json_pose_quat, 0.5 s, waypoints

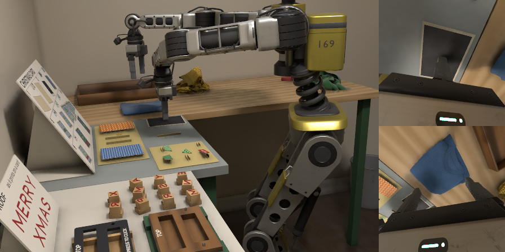R 627 -244 148, -1 0 -100, 0 -100 0, 110. L 472 -53 18, 0 -1 -100, 37 -93 1, 0. Base. Camera 100 1323 419, 19 -94 -30, -98 -19 -5
{"right": {"position": [0.627, -0.244, 0.148], "rotation": [0.000, 1.000, 0.000, -0.003], "gripper": 0.110}, "left": {"position": [0.472, -0.053, 0.018], "rotation": [0.003, 0.982, 0.189, 0.001], "gripper": 0.000}, "base": [0.000, 0.000, 0.000]}

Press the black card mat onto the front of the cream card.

{"left": {"position": [0.472, -0.054, 0.010], "rotation": [-0.002, 0.982, 0.190, -0.003]}}
